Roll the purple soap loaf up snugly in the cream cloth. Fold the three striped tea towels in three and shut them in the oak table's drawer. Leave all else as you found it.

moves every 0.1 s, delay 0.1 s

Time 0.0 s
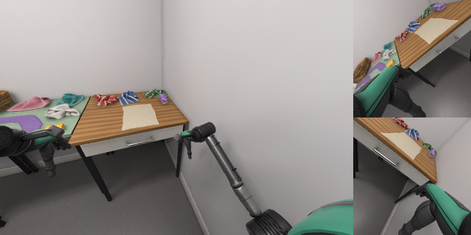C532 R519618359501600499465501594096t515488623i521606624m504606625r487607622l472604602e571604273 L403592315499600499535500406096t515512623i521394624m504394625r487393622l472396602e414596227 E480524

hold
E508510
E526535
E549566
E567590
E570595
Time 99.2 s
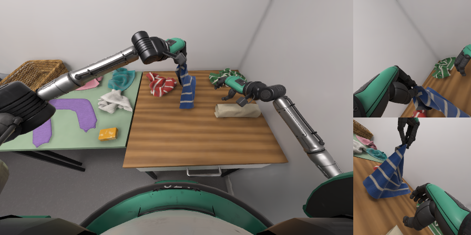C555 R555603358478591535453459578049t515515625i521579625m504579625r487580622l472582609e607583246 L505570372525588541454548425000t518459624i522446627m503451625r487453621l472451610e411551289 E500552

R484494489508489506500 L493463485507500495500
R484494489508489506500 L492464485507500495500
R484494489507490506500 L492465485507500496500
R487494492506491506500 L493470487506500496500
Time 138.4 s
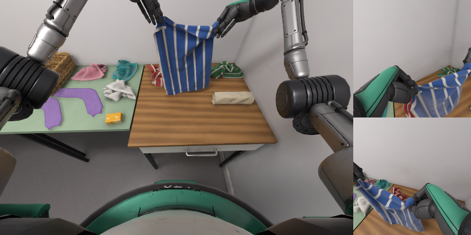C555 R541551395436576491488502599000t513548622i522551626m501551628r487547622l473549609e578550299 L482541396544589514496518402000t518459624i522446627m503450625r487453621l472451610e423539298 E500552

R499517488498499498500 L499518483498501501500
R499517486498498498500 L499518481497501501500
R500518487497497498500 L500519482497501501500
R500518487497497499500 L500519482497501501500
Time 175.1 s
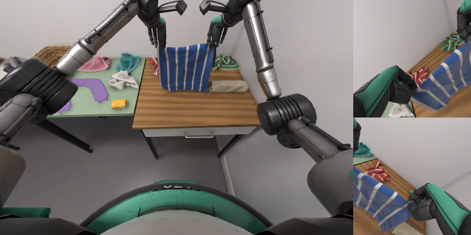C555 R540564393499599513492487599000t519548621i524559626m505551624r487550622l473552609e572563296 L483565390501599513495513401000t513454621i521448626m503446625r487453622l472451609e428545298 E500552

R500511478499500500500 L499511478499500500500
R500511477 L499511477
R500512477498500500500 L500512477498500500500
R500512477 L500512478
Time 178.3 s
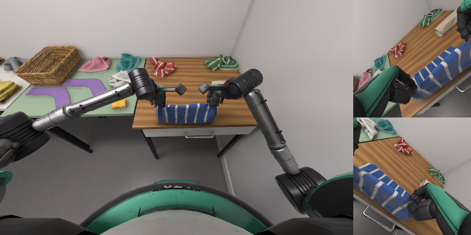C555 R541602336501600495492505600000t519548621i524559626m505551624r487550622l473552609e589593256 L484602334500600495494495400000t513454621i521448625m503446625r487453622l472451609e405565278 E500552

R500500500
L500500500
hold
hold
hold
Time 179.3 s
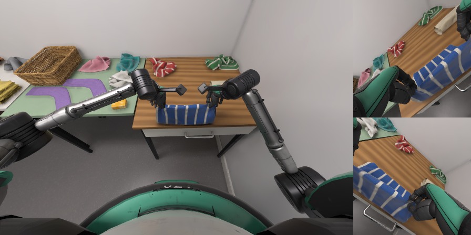C555 R541604337501600492492508599000t519548621i524559626m505551624r487550622l473552609e588593256 L484604334500600492494492400000t513453621i521448625m503446625r487453622l472451609e406565278 E500552

R500511511495500500500 L501510511495500501500
R500511513494500499500 L500511513494500501500
R500510514494500499500 L500511514494500500500
R500510515494500500500 L500510515494500500500
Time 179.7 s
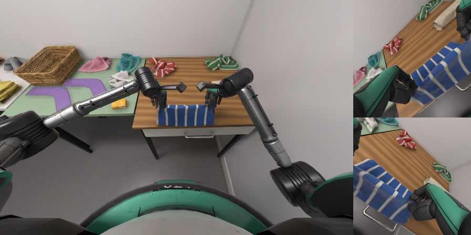C555 R541608341501599485492515598000t519548621i524559626m505551624r487550622l473552609e586592260 L484609338499599485494485401000t512453621i521448626m503446625r487453622l472451609e409566280 E500552

R500510516495500500500 L501510516495500501500
R500511517495500500500 L501510517494500501500
R500511519494500499500 L501511518494500500500
R500511519494500499500 L500511519494500500500e514496509
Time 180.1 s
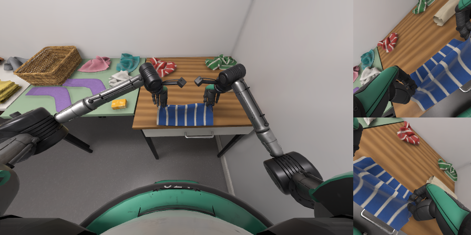C555 R541613347502597476492524597000t519548621i524559626m505551624r487550622l473552609e582590267 L484613344498597476494476403000t512453621i521448626m503446626r487453622l472451609e414566284 E500552

R500511519494500500500 L500511520494500501500e515496510
R500511519494500500500 L500510520494500501500e517496510
R500512519494500499500 L501512518494500500500
R500510519495500499500 L501510518495500500500
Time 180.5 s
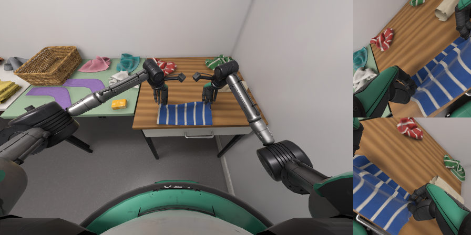C555 R541618355502594467492533594000t519548621i524559626m505551624r487550622l473552609e578587274 L484618352498594467495467406000t513453621i521448626m503445626r487453622l472451609e420565288 E500552

R500510517495501500500 L500511517495500501500
R500509516496501500500t501522488 L500509516496500501500
R500509515496500499500 L500508515496500501500
R500509515496500499500 L500508514496500500500
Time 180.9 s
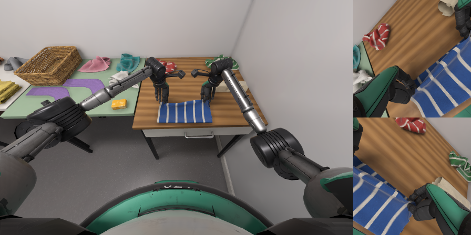C555 R541622362503591460493540591000t519548621i524559626m505551624r487550622l473552609e573582282 L484622359498591460495460409000t513453621i521448626m504445626r487453622l472451609e428564291 E500552

R500508515496500500500m500493497 L500509515496500500500
R500509515496500500500i496479491 L500509516496500500500t508470482
R500509515496500500500l500499500 L501508515496500501500
R500507512496500499500t501522487 L501507512496500501500
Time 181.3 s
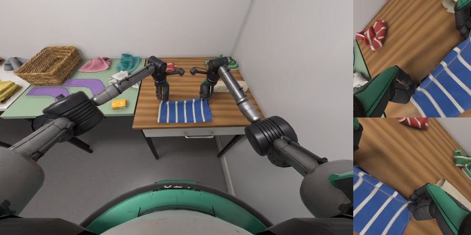C555 R541626368504589454493546588000t519549621i524560626m504551624r487550622l473552609e567576288 L484626365498589454495454412000t512453621i521448625m503445626r487453622l472451609e438562295 E500552

R500504509i495478491 L501505508
L500503504499500500500
R500500501500500500500r500499500
Rt499523487i490481492
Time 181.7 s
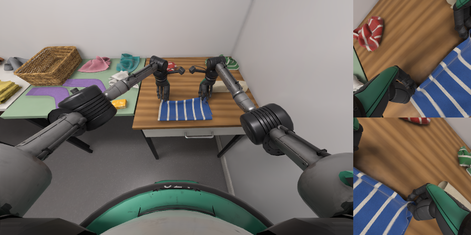C555 R541628371504587450493550586000t520548621i529557626m504549623r487550622l473551609e563570293 L484629368497586450495450414000t512453621i521448626m503445626r487453622l472451609e446559297 E500552

Rm500495497
hold
Ri498477491
Ri501476490
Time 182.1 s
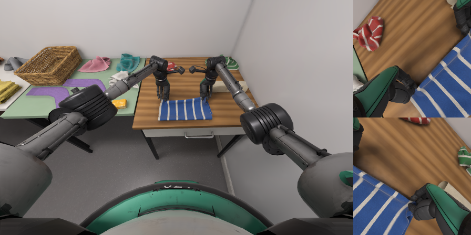C555 R541628371504587450493550586000t518550620i519560626m503549623r487549622l473551609e563570293 L484628369497587450495450414000t512453621i521448626m503445626r487453622l472451609e447559297 E500552

Rt501517491i502480492m501498499r500502500l499502500 Lt507475486i498519491m501511494r500498500l499498500
R500500500t499500499i504490496m501507501r500508500l498509501 Lt504494496i499504496m501501497r500489501l498491501
Rt497481503i503504498m500515502r500520502l500512500 Lt503515503i500489500m501490499r500485500l499484501
Rt496475504i501507499m501515502r500515500l500513500 Lt503522504i500484500m501488500r500483500l500482500
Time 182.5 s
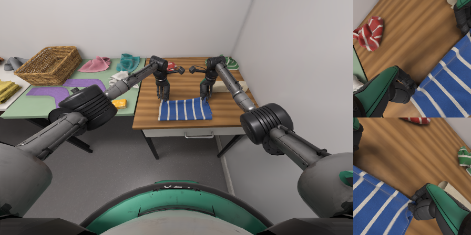C555 R541628371504587450493550586000t519550620i520561627m504550623r487551622l472554609e563570293 L484628369497587450495450414000t512452621i521447625m503444626r487450622l472449609e447559297 E500552

Rt496474504i500509499m501517502r500508499 Lt504526504i499484500m501488499l501489499
Rt499487502i500506501m500508501r500504499l500508500 Lt501515502i500491500m500494500r500492499l501493499
Rt500497500 Lt500504500i500498500l501496500
Rt500501500r500503500
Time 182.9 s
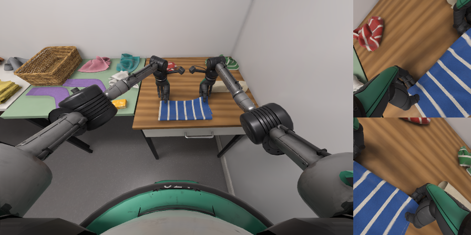C555 R541628371504587450493550586030t515524624i521569625m504569625r487566622l472567609e563570293 L484628369497587450495450414030t516476624i521430625m504431625r487433622l472432609e447559297 E500552

R500500501i500499500m500499500 L500500501m500501500
Rt500501500 L500500502
R500500502 L500500502
R500500502
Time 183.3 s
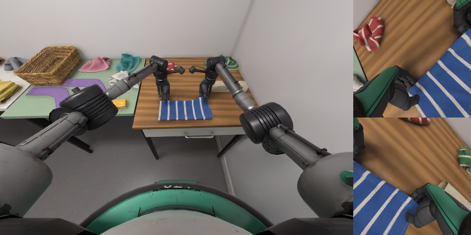C555 R541628372504587450493550586029t515525624i521568626m504568625r487569622l472570609e562570294 L484629369497587450495450414028t515475624i521431625m504431625r487431621l472429609e447559297 E500552

R500500502 L500501501
hold
R500500501 L500500501
hold
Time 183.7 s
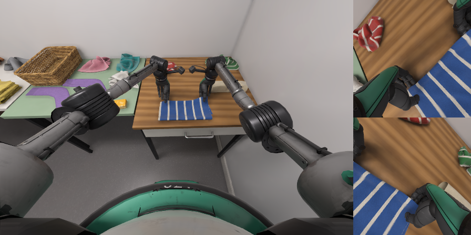C555 R541628372504587450493550586028t515525624i521568626m504568625r487569622l472570609e562569294 L484629370497587450495450414028t515475624i521431625m504432625r487431621l472429609e449558297 E500552

hold
hold
R500497502502500500500 L500497502502500500500
R500494505504500500500 L500494505504500500500
R501493507505500500500 L500493507505500500500
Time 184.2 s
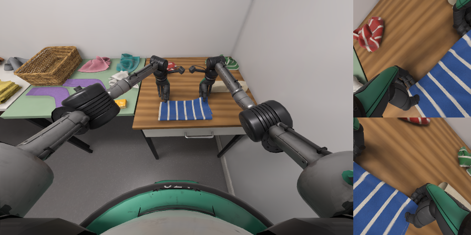C555 R540628373504587451493549587028t515525624i521568626m504568625r487569622l472570609e562569294 L484629370497587451495451413028t515475624i521431625m504432625r487431621l472429609e448558297 E500552

R501493507505500501500 L500493507505500499500
R500493507505500501500 L500493507505500499500
R499493506505500500500 L499494506504500500500
R499496503503500500500 L500496504503500500500
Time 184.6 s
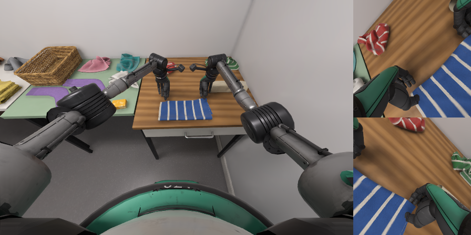C555 R541626376503590457492543590028t515525624i521568626m504568625r487569622l472570609e563569294 L484626373498590457495457410028t515475624i521431625m504432625r487431621l472429609e446558297 E500552

R500499501
hold
hold
R502495498503500500500 L497495498503500500500
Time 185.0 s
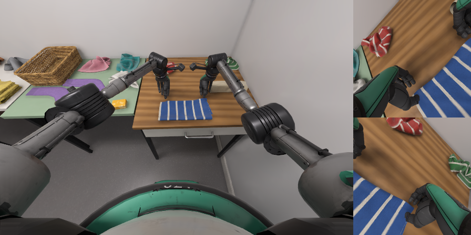C555 R541625377503591460492541591028t515525624i521568626m504568625r487569622l472570609e564570293 L484625375498591460495459409028t515475624i521431625m504432625r487431621l472429609e445558297 E500552

R504489496507500500500 L495490496507500500500
R508483493511500501500 L491484493511500499500
R509479491513500501500 L490479491513500498500e455505489
R511477490515500501500 L489477489515499498500
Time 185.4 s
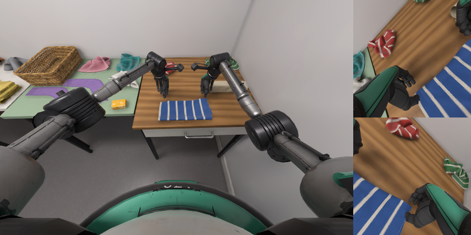C555 R542621376503595468492532594028t515525624i521568626m504568625r487569622l472570609e569575289 L482622373498595468494468406028t515475624i521431625m504432625r487431621l472429609e435561295 E500552

R510478490515500501500 L490477490515500499500
R509482492512500501500 L492482491512500499500
R507487494508500501500 L494486494508500499500
R503493498504500501500 L497493497504500499500
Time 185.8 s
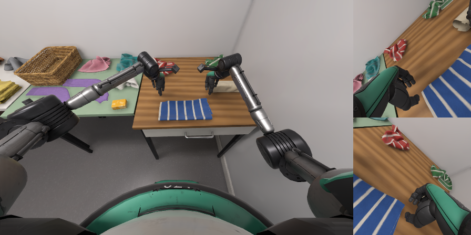C555 R546613374501599488492512599028t515525624i521568626m504568625r487569622l472570609e578583279 L478613371499599488495488401028t515475624i521431625m504432625r487431621l472429609e419562289 E500552

R501498499e505499498
hold
hold
B499500500
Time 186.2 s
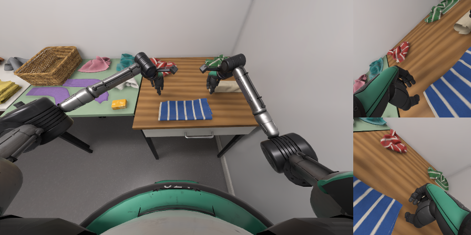C555 R547611373501600491492509599028t515525624i521568626m504568625r487569622l472570609e580583278 L477611370500600491494492401028t515475624i521431625m504432625r487431621l472429609e417562288 E500552

R500499500 B493500500
B480500500
B465500500
B452500500
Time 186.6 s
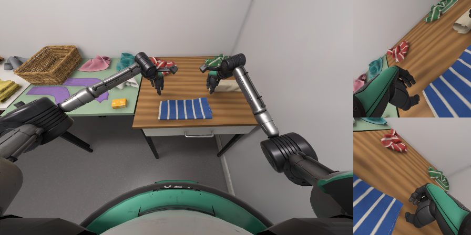C556 R547612372500600490492510599028t515525624i521568626m504568625r487569622l472570609e580583276 L477612369500600491494491401028t515475624i521431625m504432625r487431621l472429609e417562286 E500552

B443500500
B437500500
B436500500
B439500500
